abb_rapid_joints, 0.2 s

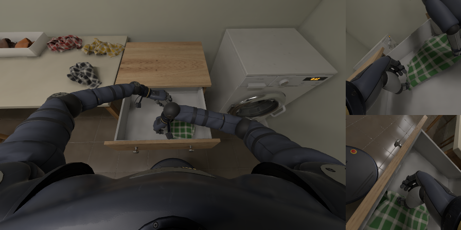R joints 41 16 -77 102 -133 76 168, 346 45 738, 0 -31 -95, 0 95 -31, 26, tips 15 26 125, 21 68 125, 4 68 125, -12 68 121, -28 70 109. L joints 61 30 -96 66 -37 41 84, 531 46 738, 1 -33 -95, -1 95 -33, 27, tips 15 -26 125, 21 -67 125, 4 -68 126, -12 -68 122, -27 -69 110. Torso joints 685. Base. Head 0 62. Camera 114 1 1377, 47 0 -88, 0 -100 0
T_ROB_R: MoveAbsJ [40.5,15.9,-77.3,101.6,-133.0,76.3,167.9], vmax, fine, tool0;
T_ROB_R: g_MoveTo 26.2;
T_ROB_R: Set_thumb [15.1,26.4,124.6];
T_ROB_R: Set_index [20.8,67.5,125.3];
T_ROB_R: Set_middle [3.9,67.5,125.3];
T_ROB_R: Set_ring [-12.4,67.8,121.4];
T_ROB_R: Set_little [-27.8,69.8,109.4];
T_ROB_L: MoveAbsJ [61.1,29.9,-96.1,65.8,-36.5,40.9,84.2], vmax, fine, tool0;
T_ROB_L: g_MoveTo 26.8;
T_ROB_L: Set_thumb [14.7,-25.7,124.8];
T_ROB_L: Set_index [21.1,-67.1,125.3];
T_ROB_L: Set_middle [4.0,-67.9,125.5];
T_ROB_L: Set_ring [-12.5,-67.8,121.6];
T_ROB_L: Set_little [-27.3,-69.3,109.5];
Set_torso [684.9];
Set_base [0.0,0.0,0.0];
Set_head [-0.1,61.9];

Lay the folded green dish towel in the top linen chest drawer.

T_ROB_R: MoveAbsJ [39.0,16.6,-72.8,105.3,-132.5,78.1,167.4], vmax, fine, tool0;
T_ROB_R: Set_thumb [15.2,25.7,124.7];
T_ROB_R: Set_index [20.5,68.3,125.3];
T_ROB_R: Set_middle [4.0,68.0,125.4];
T_ROB_R: Set_ring [-12.6,68.1,121.4];
T_ROB_R: Set_little [-27.8,69.1,109.4];
T_ROB_L: MoveAbsJ [65.5,33.1,-99.2,72.5,-38.5,38.1,90.1], vmax, fine, tool0;
T_ROB_L: g_MoveTo 26.6;
T_ROB_L: Set_thumb [14.7,-25.9,124.8];
T_ROB_L: Set_index [20.9,-67.0,125.2];
T_ROB_L: Set_middle [3.9,-68.4,125.4];
T_ROB_L: Set_ring [-12.4,-67.9,121.6];
T_ROB_L: Set_little [-27.2,-69.5,109.5];
